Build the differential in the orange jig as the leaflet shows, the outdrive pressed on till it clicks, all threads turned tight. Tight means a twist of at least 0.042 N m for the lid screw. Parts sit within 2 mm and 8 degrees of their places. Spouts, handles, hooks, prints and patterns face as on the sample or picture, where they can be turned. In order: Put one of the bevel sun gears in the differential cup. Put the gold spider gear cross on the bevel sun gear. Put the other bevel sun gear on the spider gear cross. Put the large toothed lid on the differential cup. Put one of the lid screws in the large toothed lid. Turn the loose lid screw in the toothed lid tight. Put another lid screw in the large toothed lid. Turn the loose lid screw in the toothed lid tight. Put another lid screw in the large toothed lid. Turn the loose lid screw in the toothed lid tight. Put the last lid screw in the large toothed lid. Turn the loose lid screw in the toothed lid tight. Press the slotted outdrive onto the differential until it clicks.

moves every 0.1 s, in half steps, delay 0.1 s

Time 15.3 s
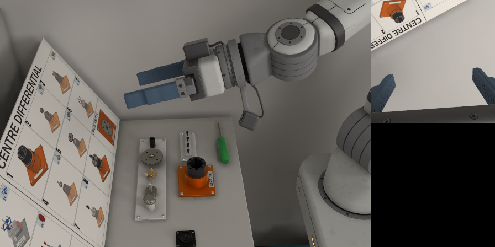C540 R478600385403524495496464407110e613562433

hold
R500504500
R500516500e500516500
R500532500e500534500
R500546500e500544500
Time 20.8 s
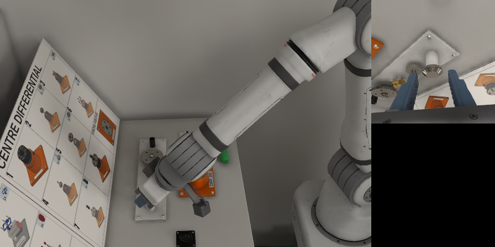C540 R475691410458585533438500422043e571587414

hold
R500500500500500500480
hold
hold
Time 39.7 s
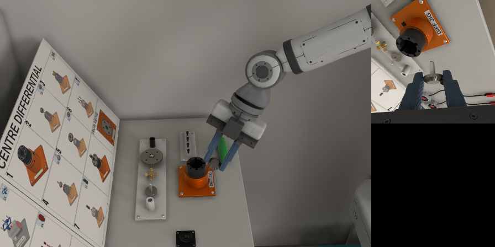C540 R509676421454585473581526447027e619585424

R470498530457554503500
R471498530463548503500
R476496524470540505500
R484498515478528505500
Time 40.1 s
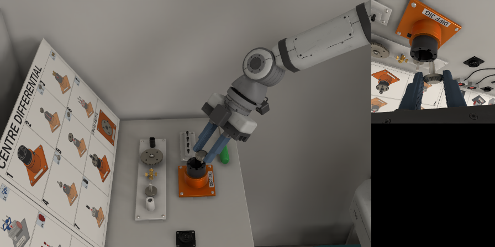C540 R503675427442575469554507416027e616586426

R490500509486516502500
R495498506494508500500
hold
hold
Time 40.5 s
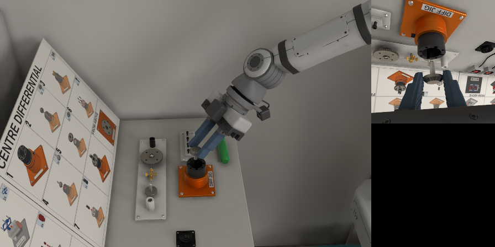C540 R501675429438572469544500410027e615586426

hold
R502510499
R502520499
R499528498
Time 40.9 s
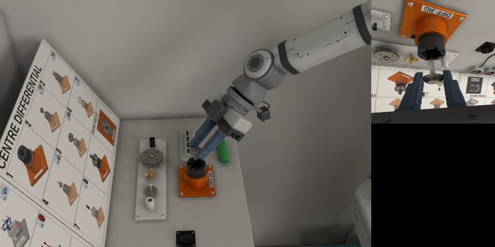C540 R502677429438572469545500410027e614586426

R499530498
R500526500
R501518502
R501510502
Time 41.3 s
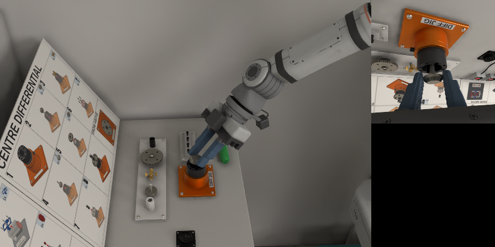C540 R501683429438572469545500411027e611587427

hold
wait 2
R501498498500500500510
R499498498500500500507
R500500500
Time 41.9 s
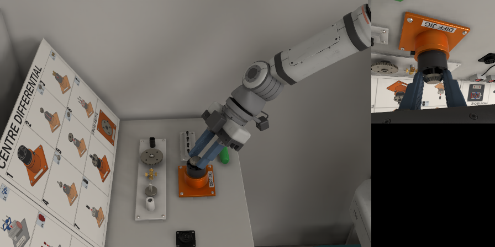C540 R502683429438572469545500410027e611587427

hold
R500494500
R500484500
R496478499501498498500
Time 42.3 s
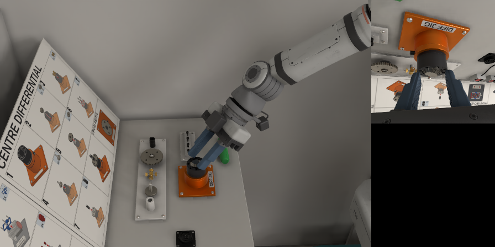C540 R501682429438572469545500410034e612586427

R489480499504496493500
R479488500507494488500
R471496501511490482500
R463502501516488476500
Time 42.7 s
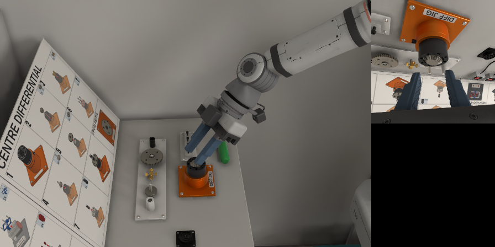C540 R498679429444577470548501412034e608587427

R456504501517486474500
R454504501518484471500
R455506503518484471500
R455508503520486471500
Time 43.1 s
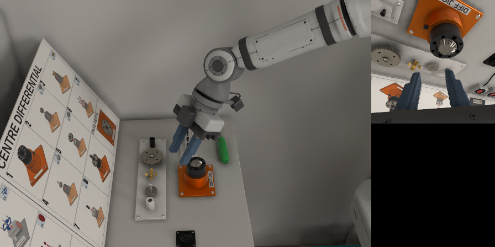C540 R489680429463590476557501418034e593592428

R457512505521486473500
R462518505521484473500
R466528506522484475500
R472534504520486477500
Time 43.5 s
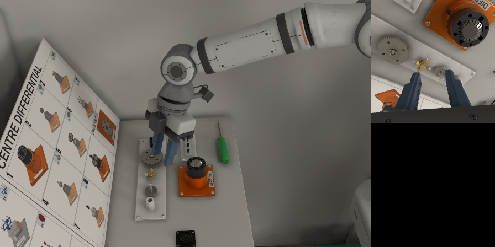C540 R481683430485598487566500425034e577601427

R478532503519488480500
R484524503514490485500
R488516502510494491500
R494508502505496496500
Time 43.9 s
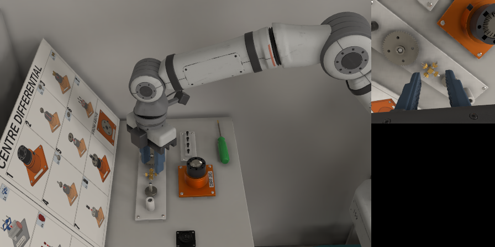C540 R476689431499600499572500431034e567608426

hold
R500500500500500500500
R500498500
hold
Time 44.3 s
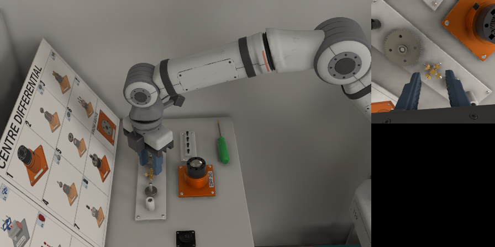C540 R476690431500600500573500431034e566609426

R502494499500500500503
R506486498
R510474499
R518460499500498500500
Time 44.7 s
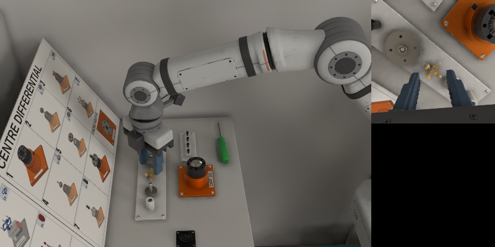C540 R476688431500600500573500431037e567608425

R525458499500490500500
R529464498500478500500
R535478498500464500500
R539490498500452500500
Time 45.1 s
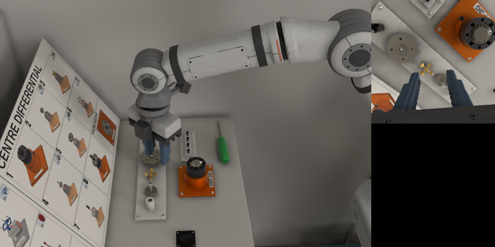C540 R481680431500600500580500440037e574603425

R545496497500440500500
R547500496500432500500
R551500495500428500500
R551500497500428500500
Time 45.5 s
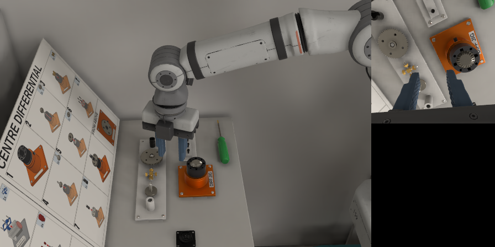C540 R491680430499600500598501481037e583597424

R547500498501434498500
R539500498501444498500
R529500498500458500500
R518500499500474500500
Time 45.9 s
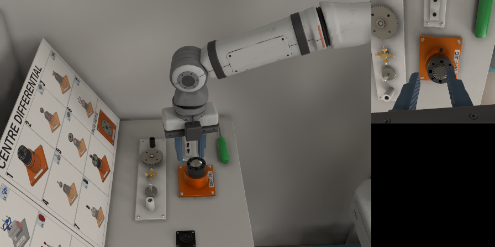C540 R500680429500600500597500526037e590594424

R510500499500486500500
hold
hold
hold
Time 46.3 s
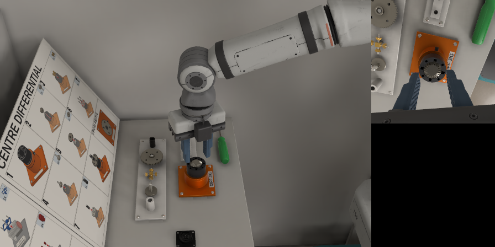C540 R502680429500600500594500534037e591593424

R499506502
R499514504
R497520505
R497520503
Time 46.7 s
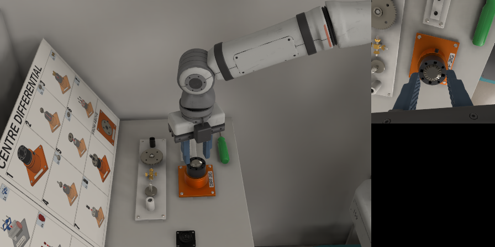C540 R502682430500600500594500534037e590594424

R498516501
R500512500
hold
hold
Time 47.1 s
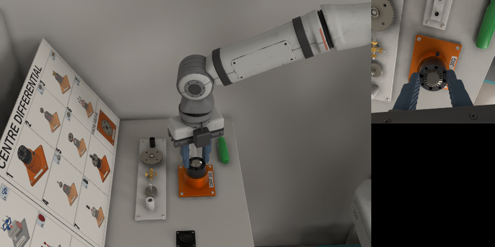C540 R502685430500600500594500534037e589594424

R500500500500500500488
hold
hold
hold
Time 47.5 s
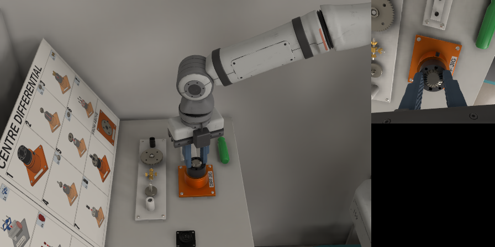C540 R502685430500600500594500534027e589594424

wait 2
R500500500502500501500
hold
R500498500505500503500
R500498500507500502500
R500498500507500502500
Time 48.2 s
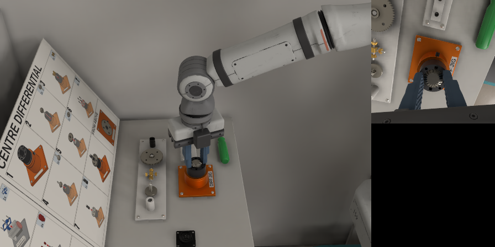C540 R502685430499600503594500534027e590594423

R501498502505500503500
R501496502505500503500
R500496500507500502500
R500498500507500502500
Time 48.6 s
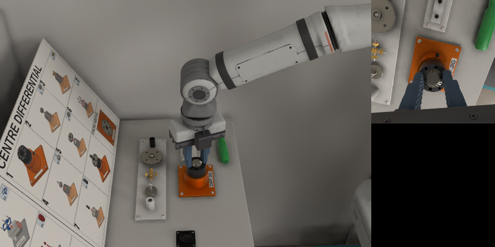C540 R502684430497600507594500534027e591593423

R500498500505500503500
R500498500505500503500
R500498500507500502500
R500496500
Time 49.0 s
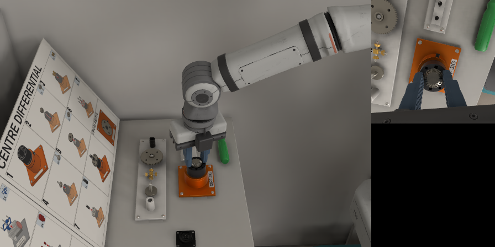C540 R501684430495599512594500534027e592593422

R500496500504500501500
hold
hold
hold
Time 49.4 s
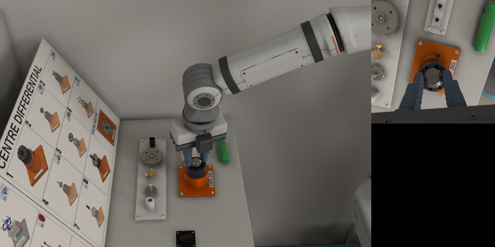C540 R501684430495599514594500534027e592593421

R502500499502500501500
R502500499504500501500
R500500500505500503500
R500500500505500503500
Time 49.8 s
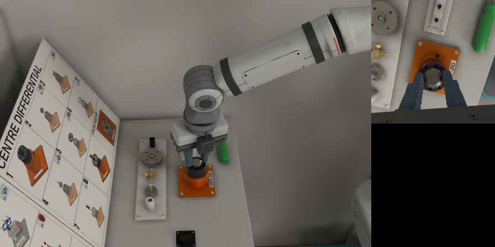C540 R502684430494598517594500534027e592592421

R500498500505500503500
R500498500507500502500
R500500500507500502500
hold
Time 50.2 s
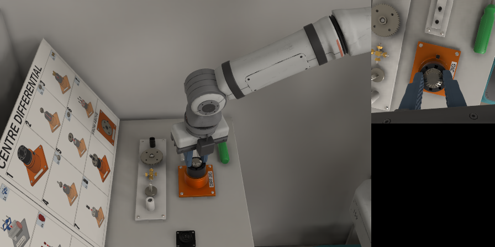C540 R501684430492597521594500534027e593592420

R502498499504500501500
R500498500507500502500
R499498498507500502500
R500500500505500503500
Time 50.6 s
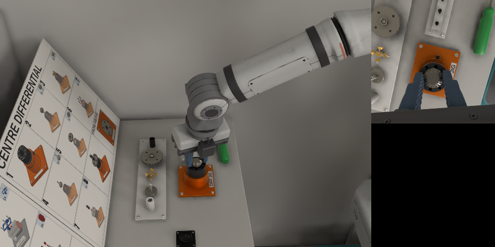C540 R502684430491596525594500534027e593592419

R500500500505500503500
R502498499505500503500
R500500500507500502500
R500500500
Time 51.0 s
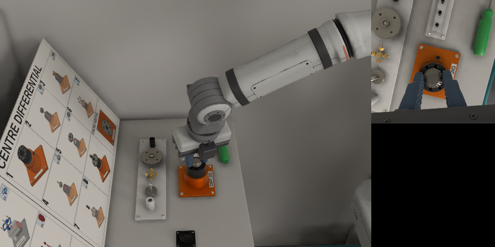C540 R502683430489595529594500534027e594592419

hold
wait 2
R501502502
hold
R500502500502500499507
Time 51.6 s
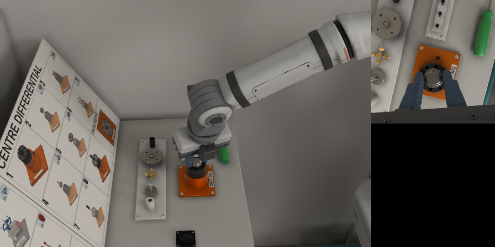C540 R502684430489595530594500534027e594592419

hold
hold
hold
hold
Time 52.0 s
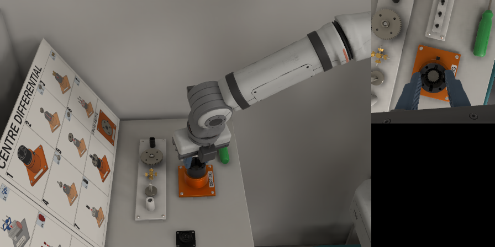C540 R502684430489595531594499534034e593592418

hold
hold
R500490500498502501500
R498482501498504501500
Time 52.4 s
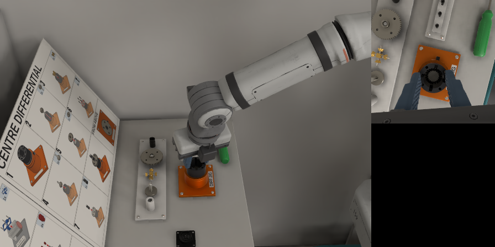C540 R502683430489595530594500534034e594592419

R488480502496514501500
R478486503494526500500
R461494503487540500500
R449498503484554501500
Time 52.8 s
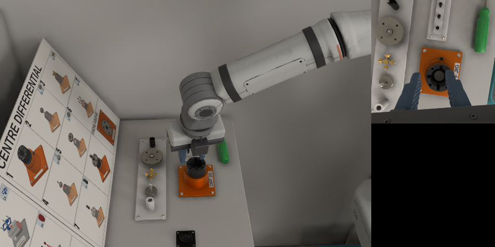C540 R497680430494596527599501517034e589594419

R440502504480564502500
R437506505480570502500
R439516504478572503500
R444528502479570506500
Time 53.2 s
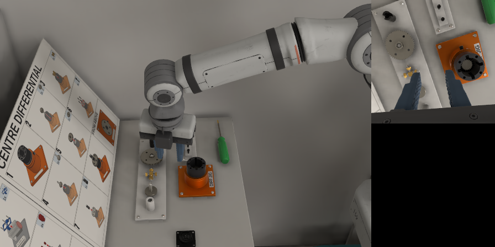C540 R484682431503599512594501467034e573603422

R456534501483560507500
R466532500488550508500
R477526501492536507500
R488516502493522504500
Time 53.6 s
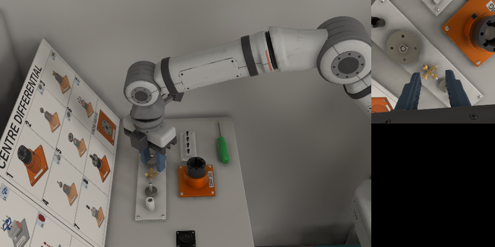C540 R476689431501600502575500434034e567609425

R496508499
hold
R499498498501500502500
R500498500
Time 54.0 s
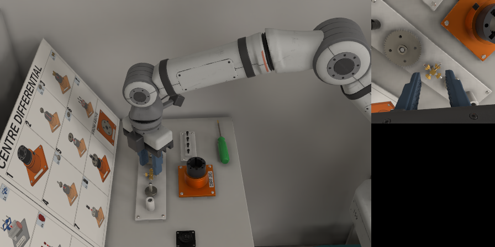C540 R476690431500600500573500431034e566609426

hold
hold
R500504500
R499512498
R499520498
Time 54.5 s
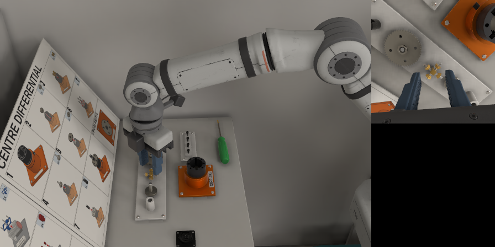C540 R475691431500600500573500431034e566609426

R500524500
R500522500
R500516500
R500508500
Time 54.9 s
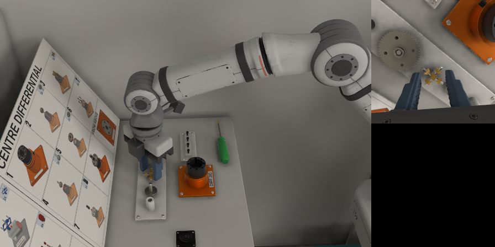C540 R475695431500600500573500431034e565610426

hold
hold
R500500500500500500486
hold
hold
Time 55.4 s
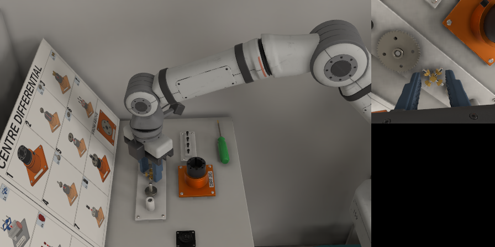C540 R475696431500600500573500431033e565610426

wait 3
R500498500500500500496
hold
hold
R502500499
hold
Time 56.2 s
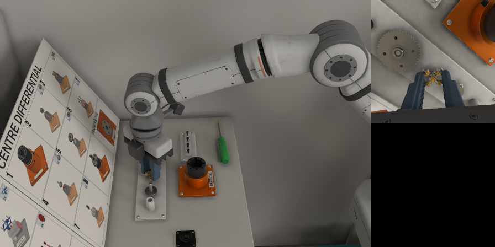C540 R475696431500600500573500431024e565610426

hold
R500490500
R500478500
R506462500
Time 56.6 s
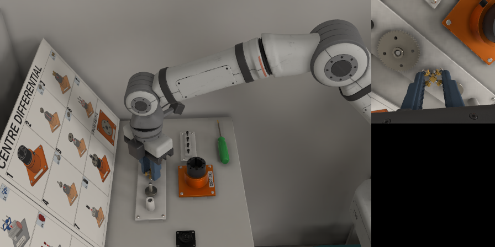C540 R475694431500600500573500431024e565610426

R516450499
R533444498
R551448497
R570464495
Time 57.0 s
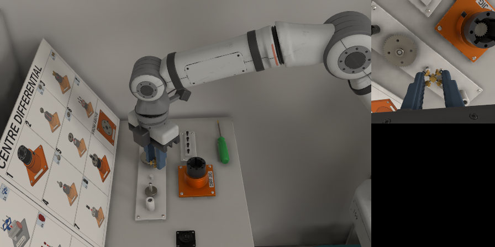C540 R482683431500600500573500431024e573604425

R582482496
R580494494
R570498495
R549500497
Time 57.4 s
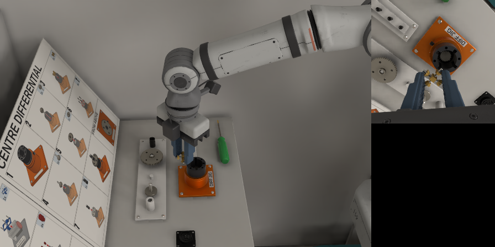C540 R498681430499600500573501431024e587595424

R531500499
R515500500
hold
hold
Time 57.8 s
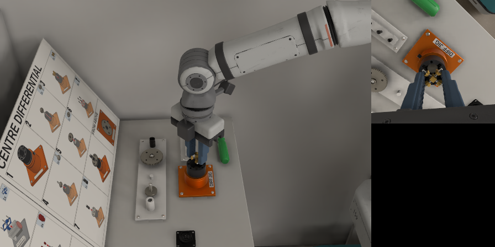C540 R502681429500600500573500431024e591593424

hold
R498504501500498500500
R498510499
R498514499
R498514501
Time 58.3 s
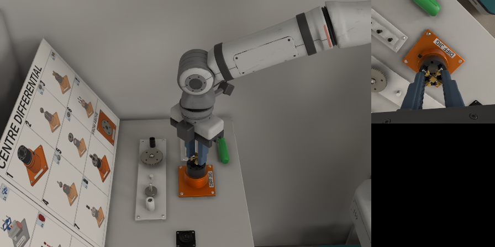C540 R502682429500600500573500432024e590594424

R500512500
R500510500
hold
R500502500
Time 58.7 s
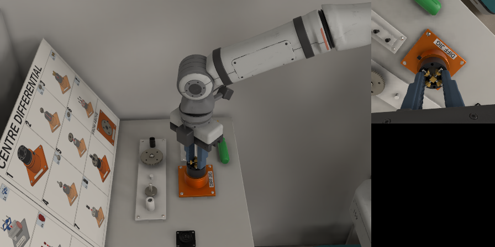C540 R502685429500600500573500432024e589594424

hold
hold
R500500500500500500510
R500500500500500500506
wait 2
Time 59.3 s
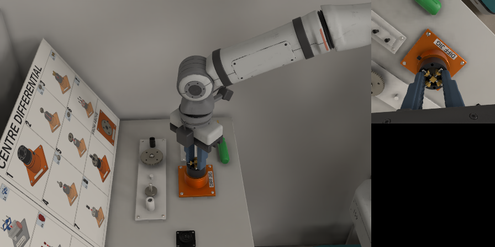C540 R502685429500600500573500432030e589594424

R500494500
R500484500
R495478497499502502494
R486480494494506506500
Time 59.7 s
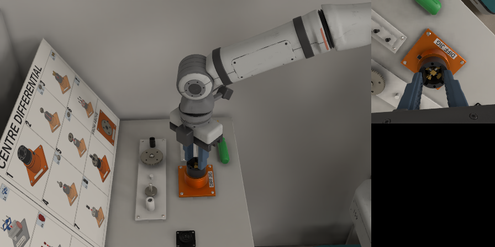C540 R502683429500600500573500432026e590594424

R474486489489510512500
R462494486486512517500
R453498483483514520500
R445498479480516523500
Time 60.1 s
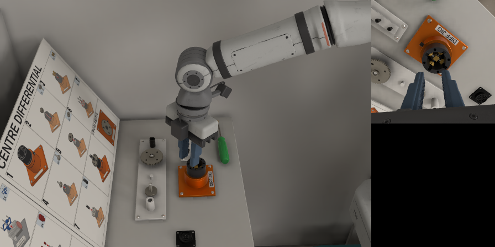C540 R495681427490599492568501427024e589594425

R444500480478518525500
R445502479479520527500
R450512482481520527500
R455522482481518527500
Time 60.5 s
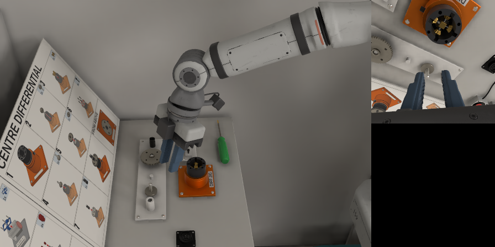C540 R484681422471593480557501418024e588594426

R460526487483516526500
R470526490486516523500
R479522494491512517500
R487516498495508512500
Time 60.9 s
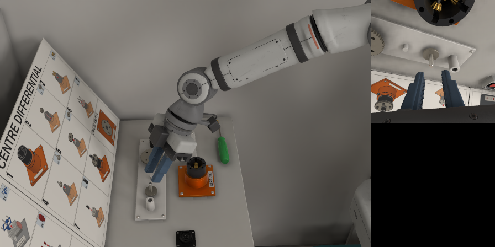C540 R476687420453584475547500412024e587595426

R494508500498504507500
hold
hold
R499506498
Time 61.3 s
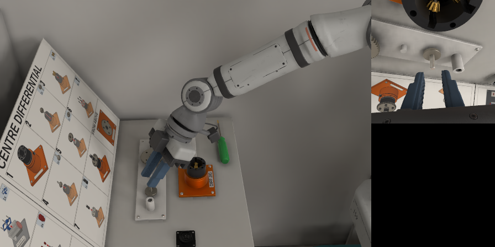C540 R475688419448582475544500410024e586595426

R499512498498500501500
R499520498
R500524500
R500524500
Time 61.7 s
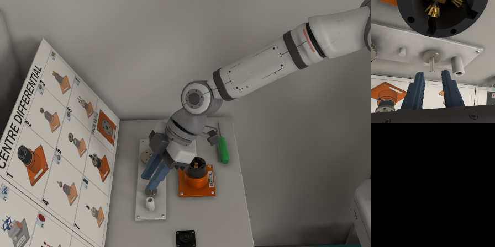C540 R475691419448581474544500410024e585596426

R500518500
hold
R500502500
hold
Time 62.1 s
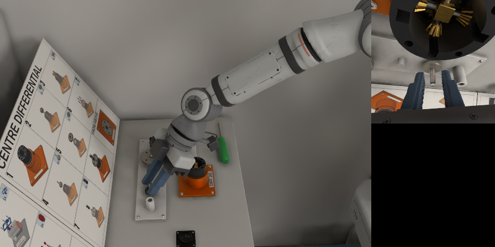C540 R475694419448582474544500410024e584597426

R500500500500500500476
hold
hold
hold
hold
